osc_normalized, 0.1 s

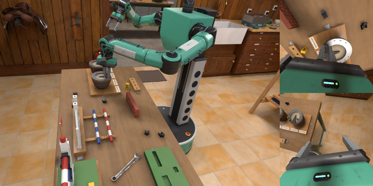R 456 -413 266, 56 12 -82, 20 -98 0, 110. L 678 104 123, 1 0 -100, 76 -65 1, 12. Base. Camera 1030 1105 698, -43 -72 -55, -88 46 9

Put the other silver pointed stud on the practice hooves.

[0.000, 0.000, 0.000, 0.000, 0.000, 0.000, -1.00, 0.000, 0.000, 0.000, -0.002, 0.004, -0.290, 1.00, 0.000, 0.000, 0.000]
